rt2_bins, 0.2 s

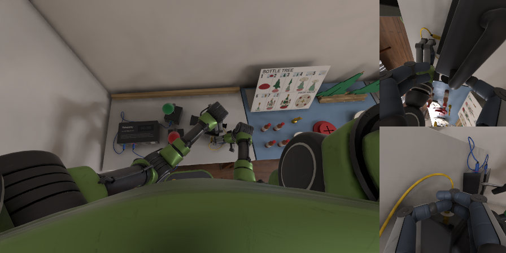R 337 -179 37, 0 78 -62, 2 62 78, 0, tips 0 5 119, 12 -2 128, -12 -2 128. L 403 -198 159, -19 -19 -96, 98 -8 -18, 46, tips 0 34 131, 12 -29 130, -12 -29 131. Base. Camera 89 -7 984, 37 -3 -93, -9 -100 0

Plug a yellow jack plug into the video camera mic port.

0 128 128 128 128 128 128 255 128 126 129 128 130 129 128 129 129 131 126 134 127 124 128 168 128 127 128 128 128 128 128 128 128 128 128 128
